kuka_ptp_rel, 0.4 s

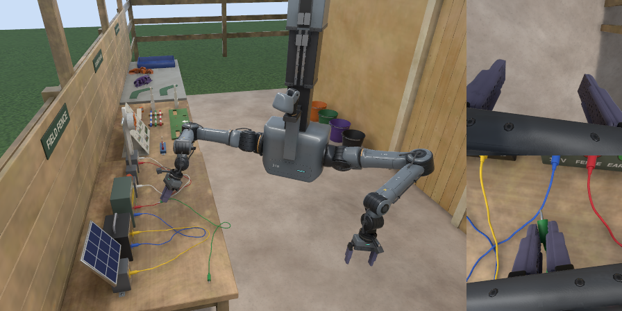R joints 111 89 -99 117 -85 -23 -28, 449 -540 123, 44 -31 -84, -60 -80 -2, 12. L joints -28 111 15 124 -59 4 -24, 395 402 24, 14 -6 -99, 37 -92 11, 94. Torso joints 328. Base. Camera 1529 292 1127, -80 -34 -50, -39 92 0

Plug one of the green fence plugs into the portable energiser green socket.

R: PTP_REL {A1 -1.81, A2 4.25, A3 -0.02, A4 -2.38, A5 3.34, A6 -1.30, A7 -3.28}
R: GRIP(0.0)
L: PTP_REL {A1 0.08, A2 -0.05, A3 -0.04, A4 0.07, A5 -0.06, A6 -0.01, A7 0.02}
